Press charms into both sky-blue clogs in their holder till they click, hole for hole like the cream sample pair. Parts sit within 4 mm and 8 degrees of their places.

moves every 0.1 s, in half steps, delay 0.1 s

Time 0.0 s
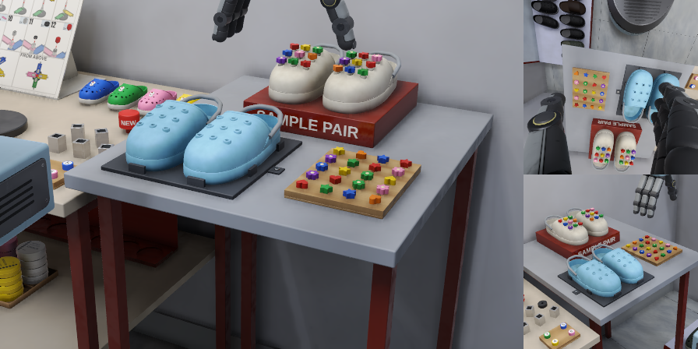C523 R510566543500600500406500535152t500408676i530590678m500590678r470590678e451437463

hold
Ri500503499r500503499
Ri500513494r500513494
Ri500520490r500520490
Ri500527483r500527483
Ri500521485r500521485
Ri500514489r500514489
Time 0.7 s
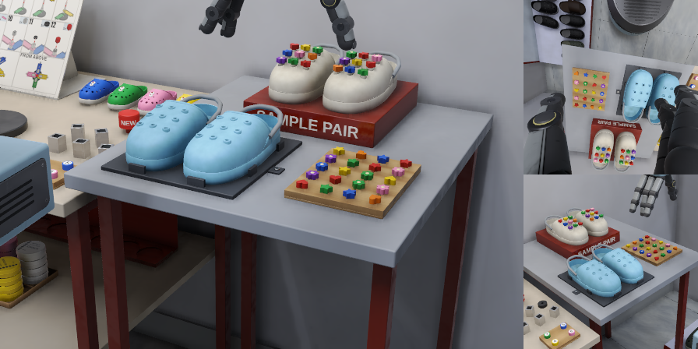C523 R510566543500600500406500535152t500407676i530614665m500590678r470614665e451437463

Ri500507494r500507494
hold
hold
R502506500t500504500m500497500
R504516498t500507500m500493500
R510526497500498500500t500510500m500490500
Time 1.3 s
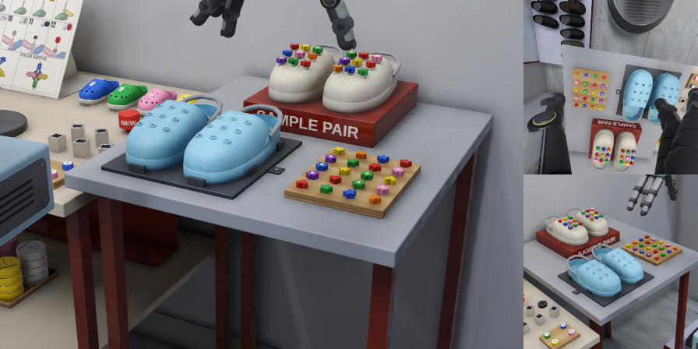C523 R510566543500600500406500535152t500408676i530624657m500589678r470624657e451437463

R516530495500494500500t500510499m500490499
R520532493500492500500t500509499m500490499
R520532493500490500500t500508500m500490500
R520532493500490500500t500507500m500490500
R518532493500490500500t500506500m500489500
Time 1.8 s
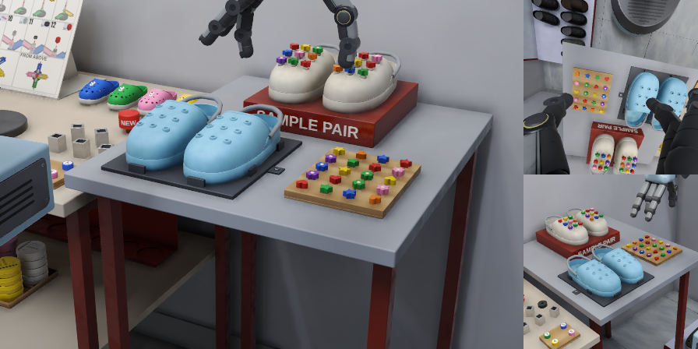C523 R514574541500600500405500531127t500423676i530624657m500573678r470624657e457439465

R520534493500490500500t500507500m500489500
R520532493500488498500t500507500m500489500
R522532493500486498500t500508499m500489500
R520532493500486500500t500509500m500489500
R520532495500486500500t500509500m500489498
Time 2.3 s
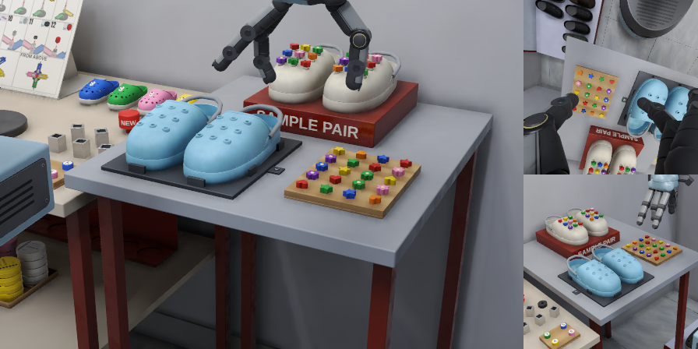C523 R519582540500600500402500521100t500433676i530624657m500556678r470624657e463443466

R520532495500486500500t500509500m500488492
R520530495502486498500t500509500m500488487
R520532493502486500500t500509500m500490485
R521532491500486500500t500509499m500491490
R520532493500486500500t500510495m500491495
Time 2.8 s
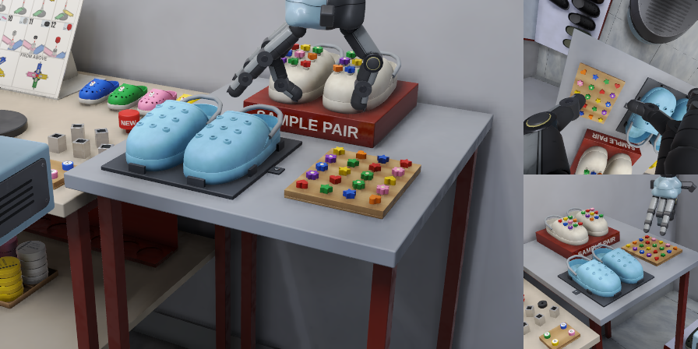C523 R524590538500600500400500508068t500445676i530625657m500536665r470624657e471447467

R520532493500486498500t500511490m500490499
R520532493500484498500t500511486m500494500
R520532493500484500500t500510486m500495500
R522532495500486500500t500510491m500497500
R522532493500486500500t500508496
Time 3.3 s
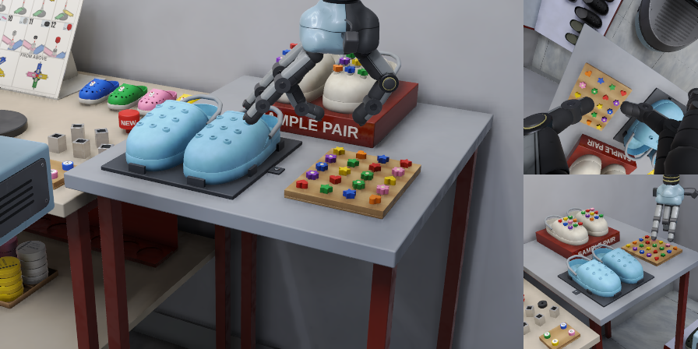C523 R529598537500600500400500495039t500463662i530625657m500525660r470625657e478452467

R520532493500486500500t500506499
R520532493500486500500t500505501
R520532493500486498500t500506501
R520532493500488498500t500504499i500498502m500494497r500498502
R518532493500488500500t500501500i500501500m500499500r500501500
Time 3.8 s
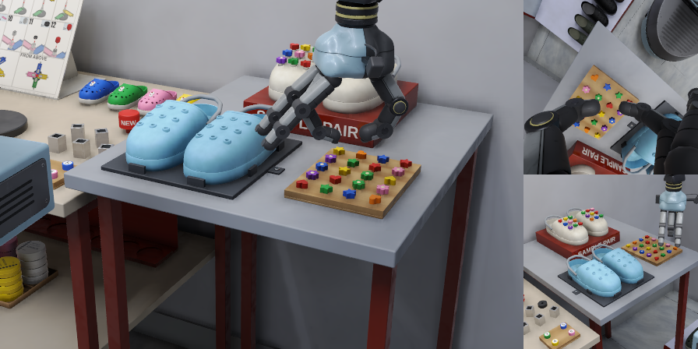C523 R535607535500600500402500483027t500472658i530625657m500523660r470624657e485458467

R520532493500488500500t500500499i500501500m500498499r500501500
R520532493500488500500t500501500m500503501
R520532493500490498500m500502501
R520532493500490500500
R520532493502492500500
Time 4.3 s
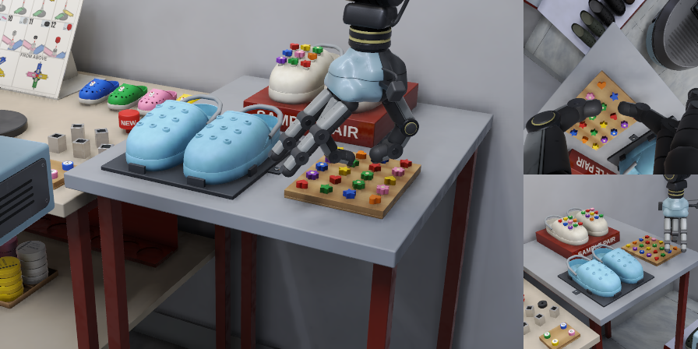C523 R540615533500600500404500473024t500474658i530624657m500522660r470624657e491464467

R520532495502492500500
R516528495
R512524497
R506518496
R502510498
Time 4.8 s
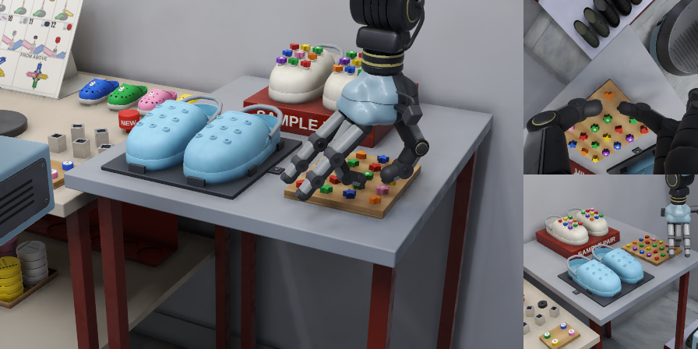C523 R544622532499600500405500468024t500475658i530625657m500522660r470625657e497469467

R500504500
hold
hold
hold
hold
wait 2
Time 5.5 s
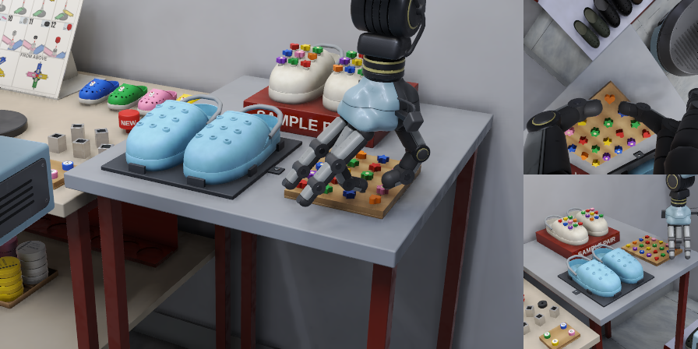C523 R545624532500600500405500468024t500475658i530625657m500522660r470625657e498470468

R500506500
R500510502
R500514502498498500500
R500514502
R498514500
R498510500
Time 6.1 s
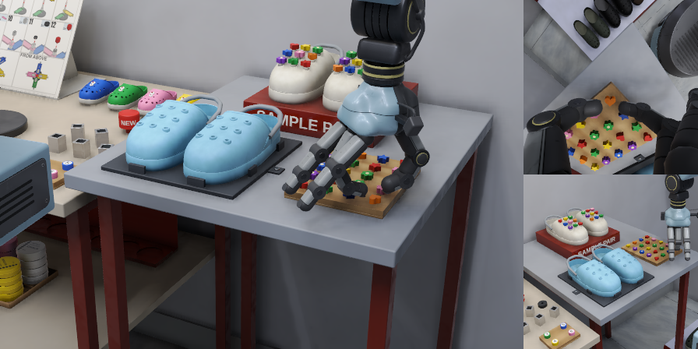C523 R545626532500600500406500467024t500475658i530625657m500522660r470625657e499472469

R500506500
R500502500
hold
hold
Rt500502500m500498500
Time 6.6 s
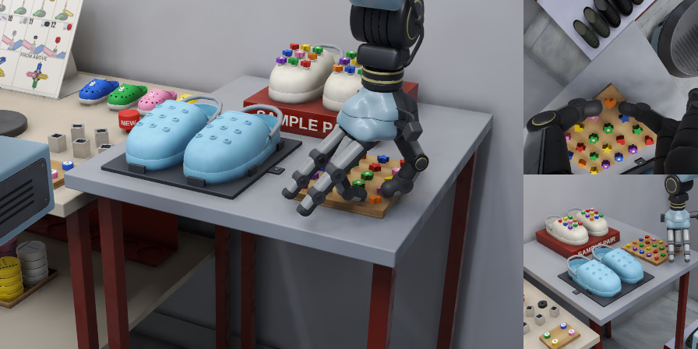C523 R545628532500600500406500467024t500475658i530625657m500522660r470625657e499473469

Rt500505500m500495500
Rm500495500
Rt500504500m500495500
Rt500503500m500495500
Rt500503500m500495500
Rt500503500m500495500
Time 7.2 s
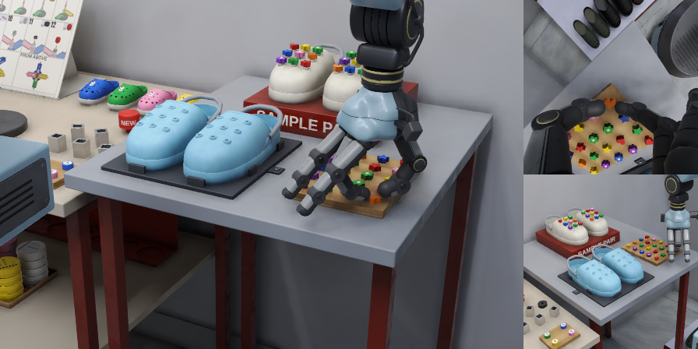C523 R545628532500600500406500467013t500480658i530625657m500516660r470625657e499473469

Rt500500499i500499501m500498498r500499501
Rt500501498i500494505m500496497r500494505
Ri500493506r500493506
Rt500503498i500492506m500495498r500492506
Ri500492506r500492506
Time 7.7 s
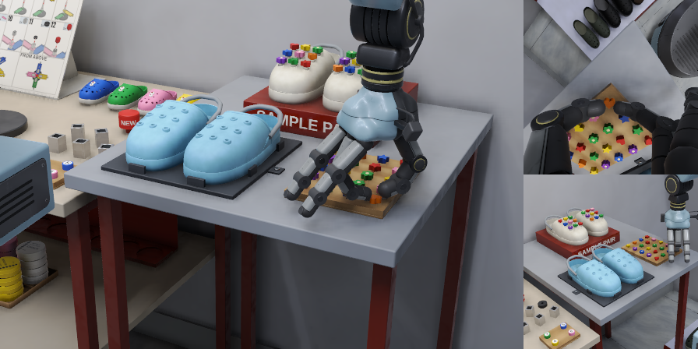C523 R545628532500600500406500467011t500479658i530620661m500514660r470620661e499473469

Ri500492506r500492506
Ri500492505r500492505
Ri500503498m500496498r500503498
Ri500503498r500503498
hold
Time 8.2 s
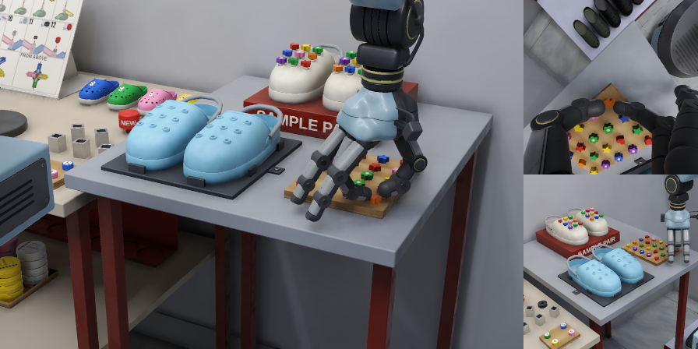C523 R545628532500600500406500467011t500480658i530612667m500514660r470612667e499473469

Ri500503498r500503498
hold
Ri500503498r500503498
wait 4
R500498500
R500494500
R500486500
R498480500
R494468502500504500500
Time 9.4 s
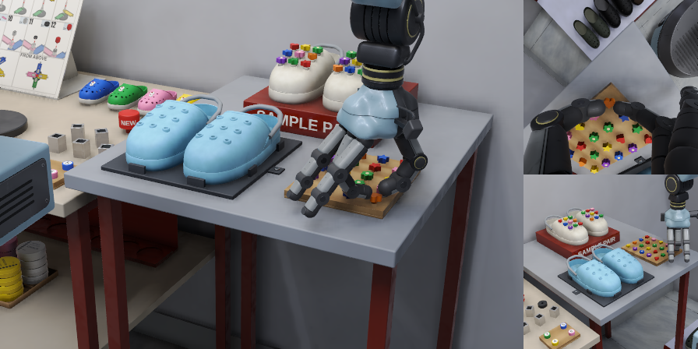C523 R545627532500600500406500467011t500480658i530617663m500514660r470617663e499472469

R488458505500510500500
R475452513500528500500
R461456518500548500500
R453466523500566500500
R451474523500578500500
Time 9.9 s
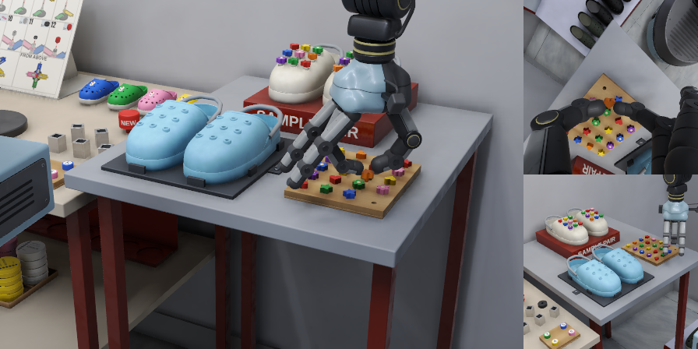C523 R540617534500600500401500485011t500480658i530617663m500514660r470617663e492465470

R453478521500582500500
R455482521500582500500
R455486519500582500500
R457486521500582500500
R457488519500582500500
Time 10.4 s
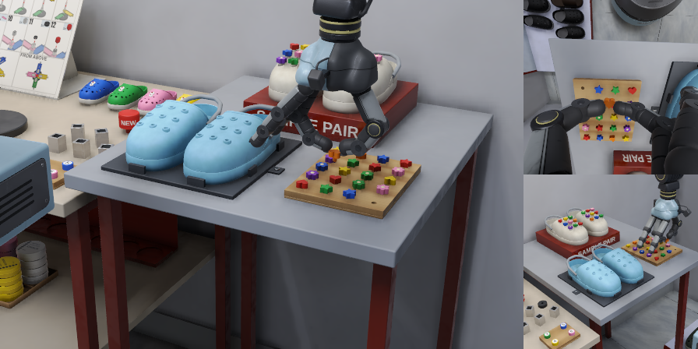C523 R528612540500600500415500552011t500480658i530617663m500514660r470617663e478457480

R459488520500582500500
R459492518500582502500
R459490520500582502500
R459490520500582500500
R459492520500582500500
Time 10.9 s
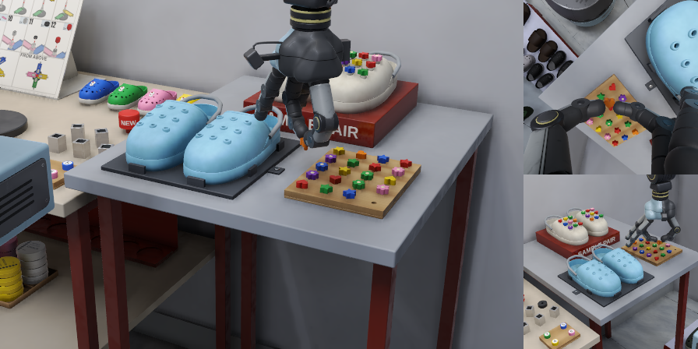C523 R518609545500600500471500596011t500480658i530617663m500514660r470617663e466453489

R459492518500582500500
R461492518500582500500
R459492520500582500500
R457494519500582500500
R457494519500584500500
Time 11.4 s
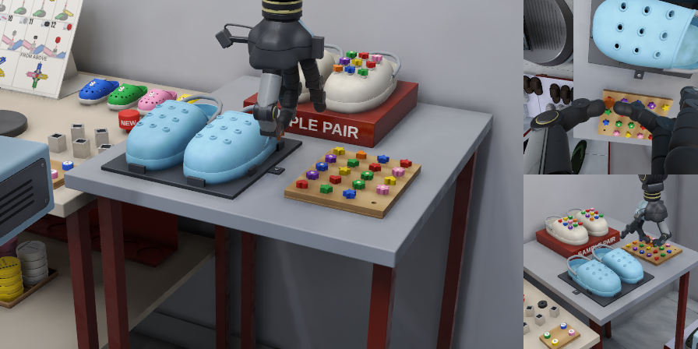C523 R507607549500600500541500591011t500480658i530617663m500514660r470617663e453450496

R457494519500584500500
R457494521500582500500
R457494521500582500500
R453494521500582500500
R451496521500582500500
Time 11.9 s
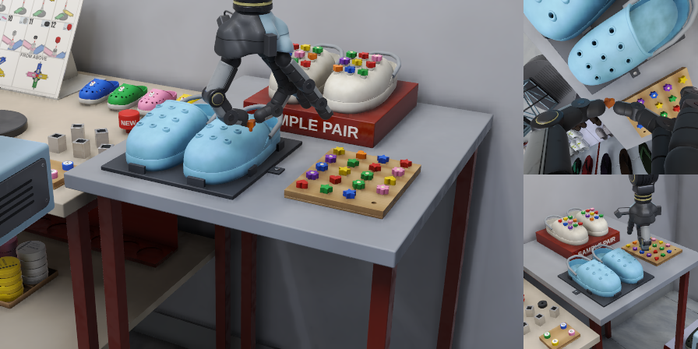C523 R497606554500600500591500540011t500480658i530617663m500514660r470617663e440449503

R451496521500576500500
R453496521500570500500
R457498521500560500500
R461500520500550500500
R465504516500538500500
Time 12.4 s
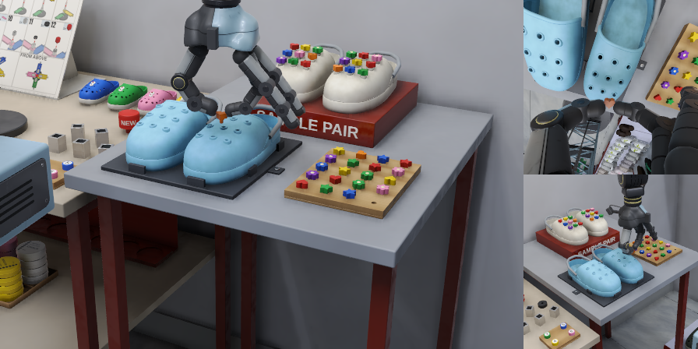C523 R485605560500600500597500477011t500480658i530617663m500514660r470617663e427449509

R467504514500528500500
R473508510500516500500
R481510509
R490510505500502500500
R496506502
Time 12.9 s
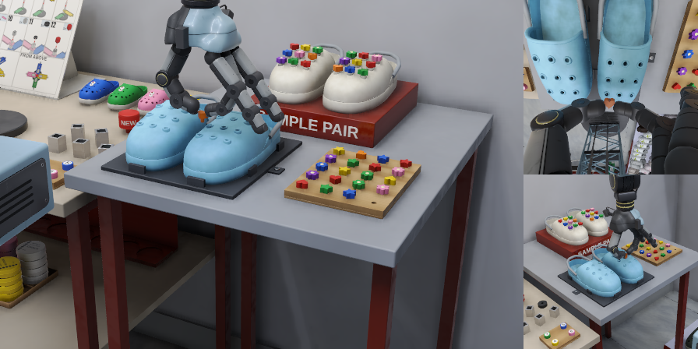C523 R477606563500600500590499456011t500480658i530617663m500514660r470617663e420450512

R498504500
hold
hold
hold
hold
hold
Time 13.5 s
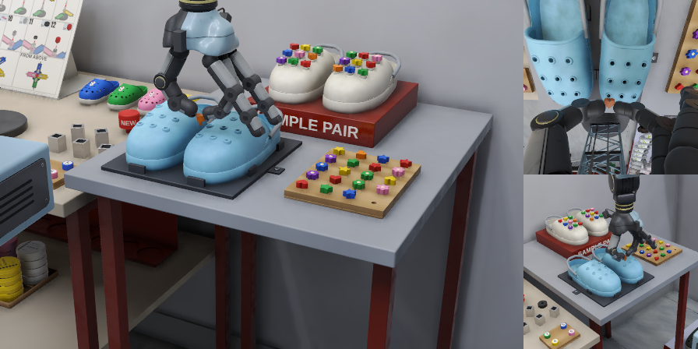C523 R477607563500600500590499456011t500480658i530617663m500514660r470617663e420450513

hold
R498506500
R498514500502498500500
R498516500
R500512500500498500500
R500510500
R500510502
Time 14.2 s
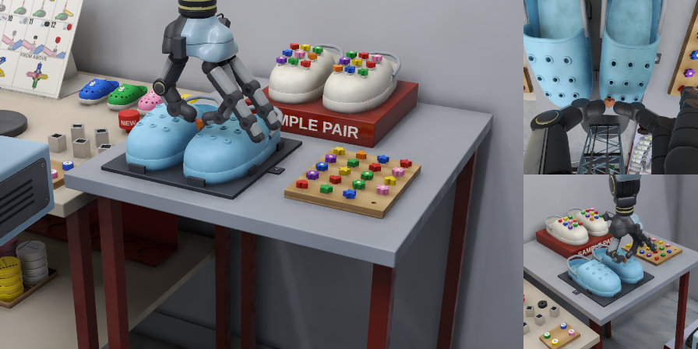C523 R476610563500600500590500457011t500480658i530617663m500514660r470617663e421451514

R500510500
R500508500
R500508500
R500508500
hold
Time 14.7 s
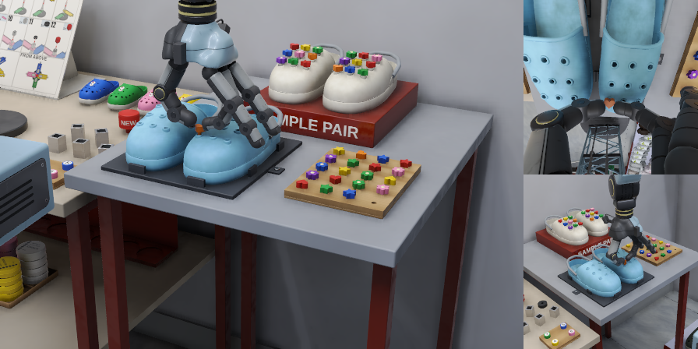C523 R476612563500600500590500457011t500480658i530617663m500514660r470617663e422453515

hold
hold
R500498500t500502499i500501499m500498499r500501499
Rt500500499i500501500m500499500r500501500
R500498500t500499500m500501500
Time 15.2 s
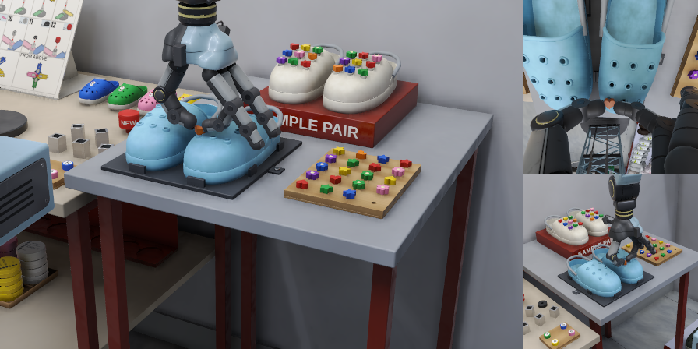C523 R476613563500600500590500457012t500480658i530618663m500514660r470618663e422453515

Ri500499501r500499501
Rt500498500i500499501m500502500r500499501
R500498500t500496500i500503497m500506500r500503497
Rt500495500i500505496m500507500r500505496
R500498500t500497500
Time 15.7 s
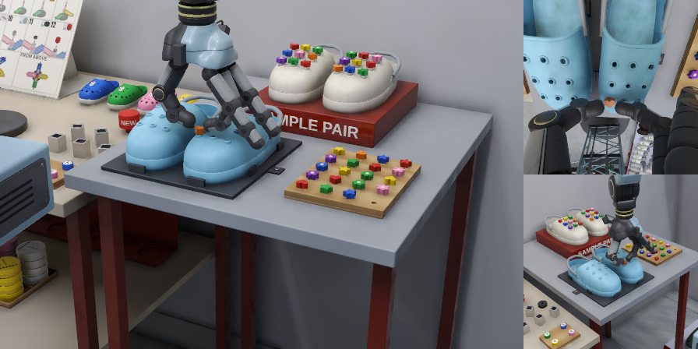C523 R476612563500600500590500457018t500477658i530617663m500518660r470617663e422453515

R500496500t500499500i500505496r500505496
R502492498i500505496r500505496
R506490496500500498500
R512490493498500496500i500503497r500503497
R517494491496500494500
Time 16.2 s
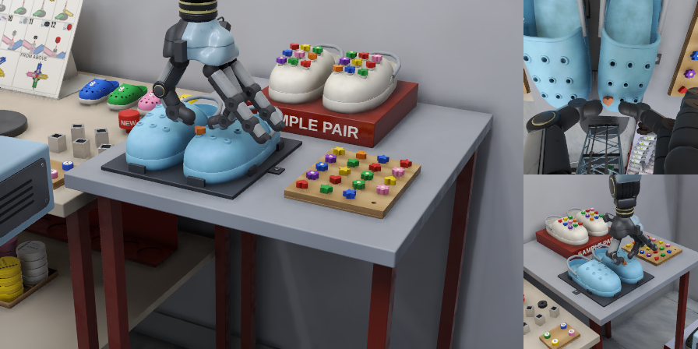C523 R477611563501600500590499457024t500475657i530622659m500522660r470622659e422452514

R521498491496500492500i500503497r500503497
R516504493496500494500
R510508495498500496500
R504512498
R502514498
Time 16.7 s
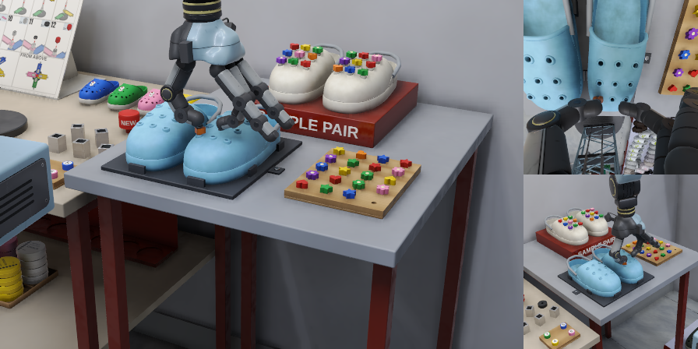C523 R481611561506600498590494458024t500475658i530622659m500522660r470622659e420453516

R500514500
R500516500
R500516500t500498503
R500518500498500498500
Rt500496506
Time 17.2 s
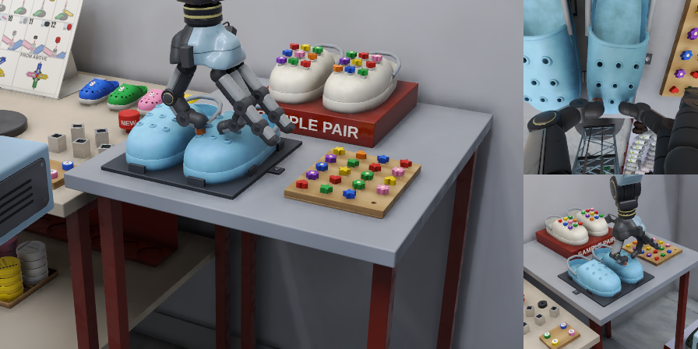C523 R481613561506600498590494458021t500478654i530622659m500522660r470622659e421454517

Rt500495507
Rt500494508
Rt500492509
R500516498
Rt500491509
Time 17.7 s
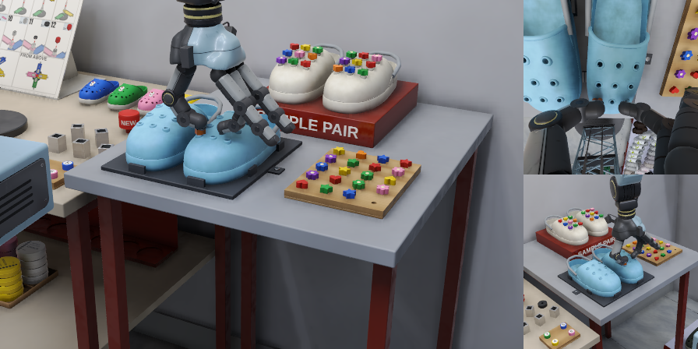C523 R481613561506600498590494458020t500479655i530622659m500522660r470622659e421454517

R500508498t500490509
R498496498
R506484496498502498500t500490508
R519478491498508498500
R547482479500522500500t500494502
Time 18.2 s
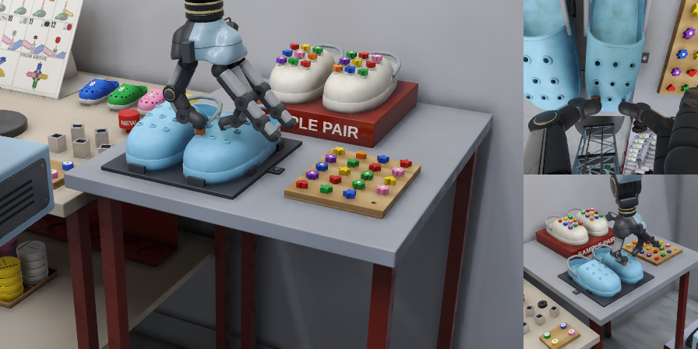C523 R482610561506600498590494457028t500471663i530622659m500522660r470622659e420453515

R576494464500540502500t500503496
R599508454502558504500t500506494
R611520450504574504500t500506495
R611526450506580502500
R607530452504576502500
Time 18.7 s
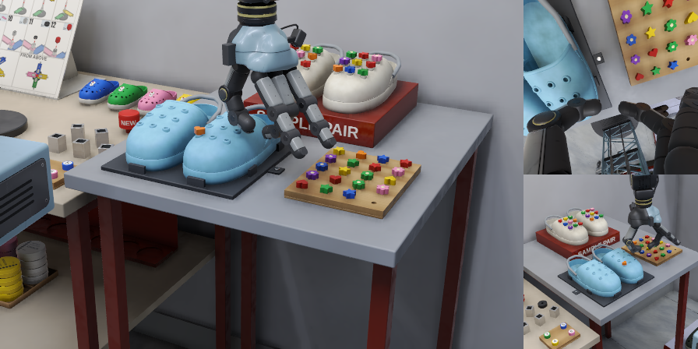C523 R503611551502600497562497421025t500474659i530622659m500522660r470622659e429456518

R595530458504566502500
R580530463504552500500
R564530470504538498500
R547528479502524498500
R529528486500512500500
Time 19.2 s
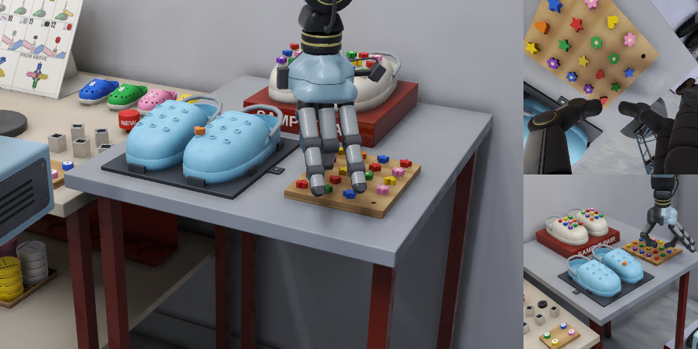C523 R524619542500600500518500402024t500475658i530622659m500522660r470622659e444466523

R516524493500504500500
R508520496
R504512498
R500508500
hold
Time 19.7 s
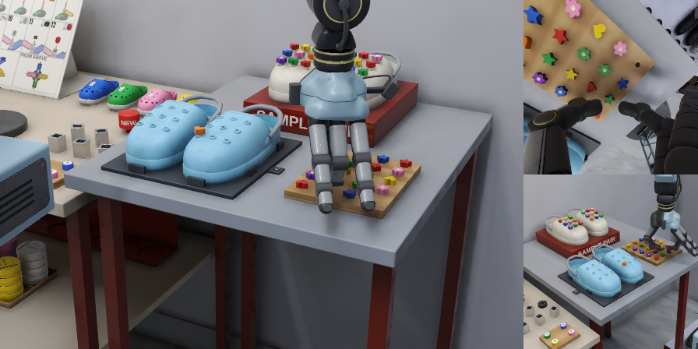C523 R528624540500600500515500401024t500475658i530622659m500522660r470622659e450470525

hold
hold
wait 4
R498506500
R496512500
R496516500
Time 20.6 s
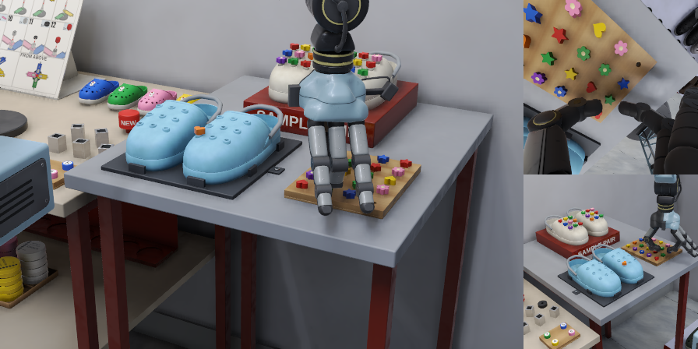C523 R527625540500600500515500401024t500475658i530622659m500522660r470622659e450470525

R498514500
R500512498
R502510498
hold
R500502500
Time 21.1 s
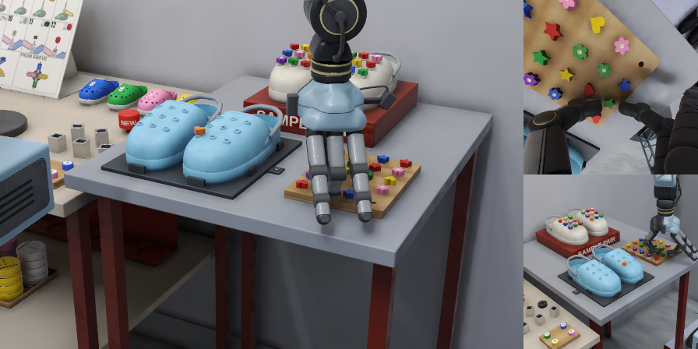C523 R527628540500600500515500401024t500475658i530622659m500522660r470622659e451472526

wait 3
R500500500t500502500i500503497m500496500r500503497
Rt500504500m500495500
Rm500495500
Rt500504500i500503497m500495500r500503497
Rt500504500m500495500
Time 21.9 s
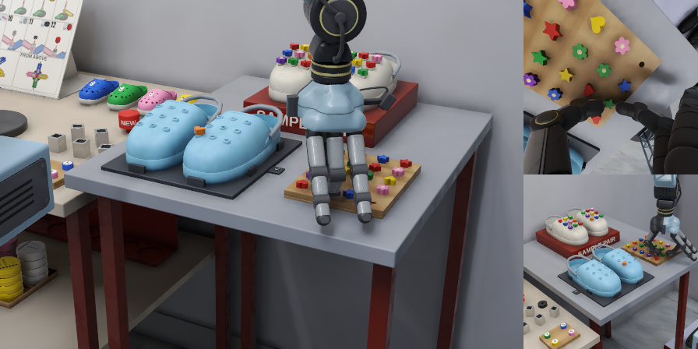C523 R527628540500600500515500401016t500478658i530621660m500517660r470621660e451472526

Rt500504500m500495500
Rt500500499m500499499
Rt500501498i500502498m500496498r500502498
Ri500499501m500496497r500499501
Rt500503498i500497503m500495498r500497503
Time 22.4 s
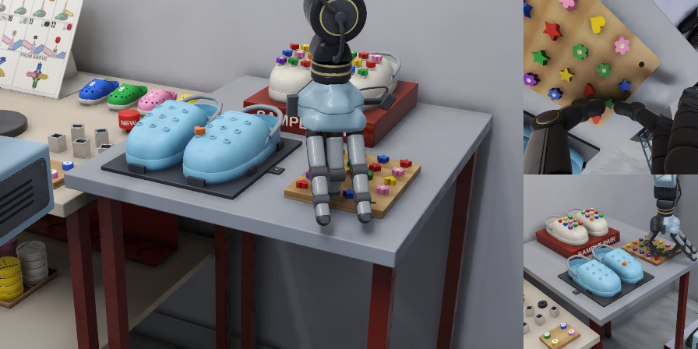C523 R527628540500600500515500401012t500479658i530620661m500514660r470620661e451472526

Ri500496503r500496503
Ri500496503r500496503
Ri500497503m500496498r500497503
Ri500502499r500502499
Ri500501499r500501499
hold
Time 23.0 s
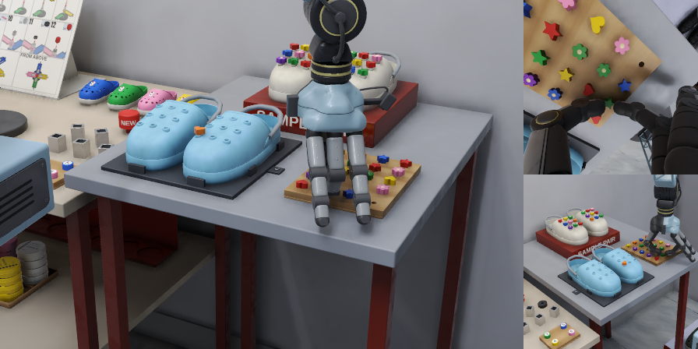C523 R527628540500600500515500401012t500479658i530615665m500514660r470615665e451472526

Ri500501499r500501499
Ri500503498r500503498
Ri500503497r500503497
Ri500502498r500502498
hold
hold
